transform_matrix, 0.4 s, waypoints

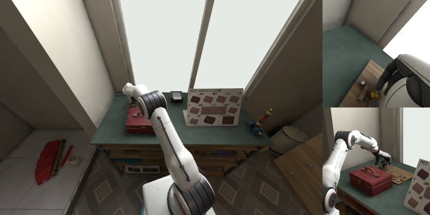R 867 141 17, 2 0 -100, 97 -23 2, 12, tips 24 43 155, 24 91 157, 9 61 105, -14 57 94, -31 56 84. Base. Camera 23 132 708, 70 -22 -68, -30 -95 0
matrix: 0.234 0.972 0.021 0.867 0.972 -0.235 0.002 0.141 0.007 0.020 -1.000 0.017; gripper: 0.012; thumb: 0.024 0.043 0.155; index: 0.024 0.091 0.157; middle: 0.009 0.061 0.105; ring: -0.014 0.057 0.094; little: -0.031 0.056 0.084
base: 0.000 0.000 0.000

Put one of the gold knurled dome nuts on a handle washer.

matrix: 0.234 0.972 0.023 0.867 0.972 -0.234 0.002 0.142 0.007 0.022 -1.000 0.018; gripper: 0.007; thumb: 0.024 0.047 0.154; index: 0.024 0.086 0.157; middle: 0.009 0.062 0.105; ring: -0.014 0.057 0.093; little: -0.030 0.056 0.084
